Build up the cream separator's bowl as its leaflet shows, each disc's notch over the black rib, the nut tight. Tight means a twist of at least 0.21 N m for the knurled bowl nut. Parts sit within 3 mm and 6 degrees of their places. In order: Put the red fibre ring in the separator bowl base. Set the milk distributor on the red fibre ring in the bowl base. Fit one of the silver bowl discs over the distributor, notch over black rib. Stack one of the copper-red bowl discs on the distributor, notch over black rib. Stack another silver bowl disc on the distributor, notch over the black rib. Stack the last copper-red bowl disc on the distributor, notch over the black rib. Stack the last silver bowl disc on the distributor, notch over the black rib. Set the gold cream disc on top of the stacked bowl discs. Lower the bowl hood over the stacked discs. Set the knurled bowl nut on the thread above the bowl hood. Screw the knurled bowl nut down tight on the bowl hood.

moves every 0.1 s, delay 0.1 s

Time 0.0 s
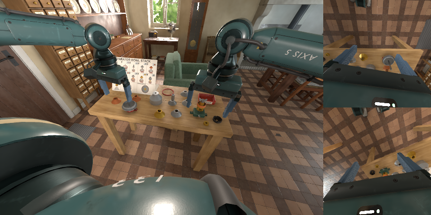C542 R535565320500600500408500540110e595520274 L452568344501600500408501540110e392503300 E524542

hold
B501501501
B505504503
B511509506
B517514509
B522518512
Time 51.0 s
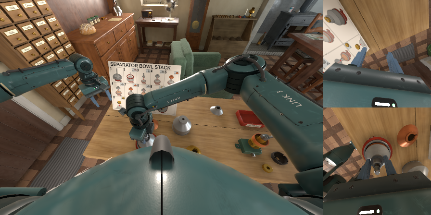C550 R479616304500600500528500596037e550541315 L421605350500600501427501432059e381543287 E500550

R500504500
hold
hold
R500501499500500500519
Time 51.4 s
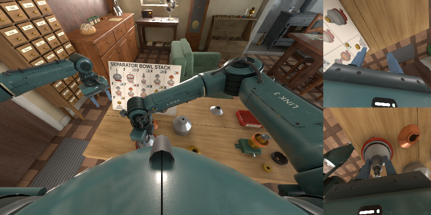C550 R478618304500600500528500596037e550542315 L421605350500600501427501432059e381543287 E500550

hold
hold
R500500500
hold
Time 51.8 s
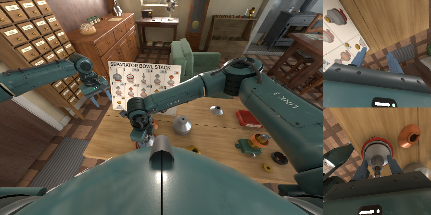C550 R479619304500600500528500596056e550542315 L421605350500600501427501432059e381543287 E500550

hold
R500496500
R500489500500499500500
R501477501500498500500
R503463503500497500500
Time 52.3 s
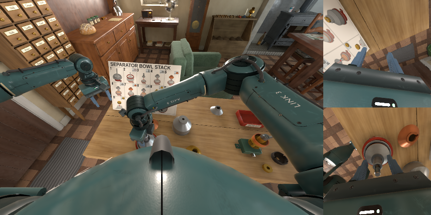C550 R479616304500600500527500596056e550541315 L421605350500600501427501432059e381543287 E500550

R515461508500495500503
R532471517500492500500
R547487525499489500500 L505501499
R555501530499488500500e553495492 L514504498e505497506
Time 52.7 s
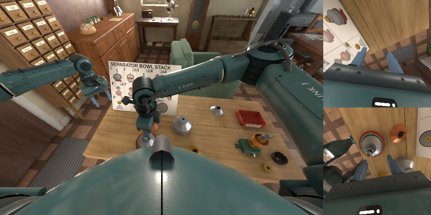C550 R488602309500600500518500598056e559533316 L421606350500600501427501432059e381543287 E500550

R558511531500488499500 L528508495e509501510
R558513531500488499500 L544513491e515507515
R558514531500488499500 L557518488e522511521
R558513531500488500500 L563518487e527510524
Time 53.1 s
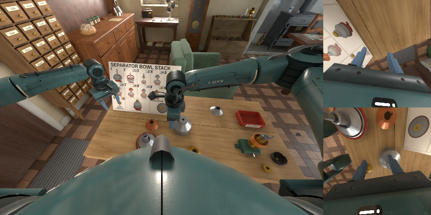C550 R511607322500600499501501600059e581533311 L435611348500600500427500432059e384545291 E500550

R558513531500488500500 L564519486
R558513531500488500500 L565518487
R557513531500488500500 L563519487
R558513531500487499500 L561518487
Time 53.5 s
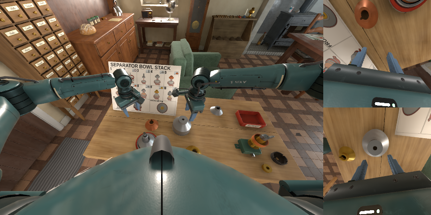C550 R535612335499600499484500599059e598535303 L462618342500600500427500432059e397550301 E500550

R557513530500487499500 L551515489e537510516
R557513531501488500500 L536510493
R557513531501488500500 L519505496
R557513530500488499500 L507503498
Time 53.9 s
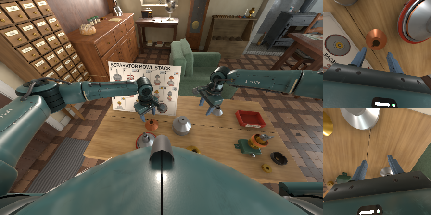C550 R559618348499600500467500594059e607538296 L481624338500600500427500432059e412555308 E500550

R556512530500488499500
R554512529500488500500
R545510525500490500500
R532507518501493500500
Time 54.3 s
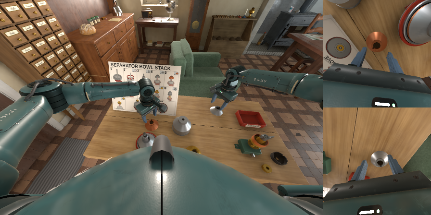C550 R582623361500600499452500587059e608542294 L482624338500600500427500432059e414555308 E500550

R517503510501495500500
R507500504
R501500501
hold
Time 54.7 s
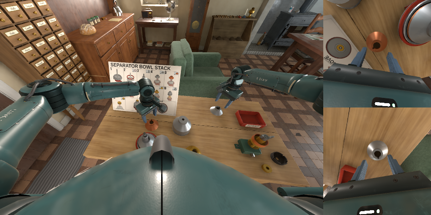C550 R589624365499600500447499585059e607544295 L482624338500600500427500432059e414555308 E500550

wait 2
L502505499
L503512498
L504520498
L503524499
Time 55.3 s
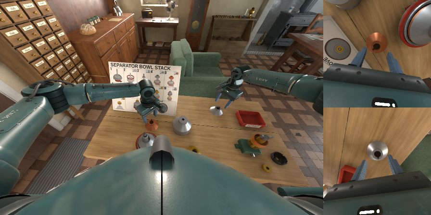C550 R589624365500600500447500585059e607544295 L482626337500600500427500432059e415556308 E500550

L502521499
L501514500500500500500
L500507500
hold
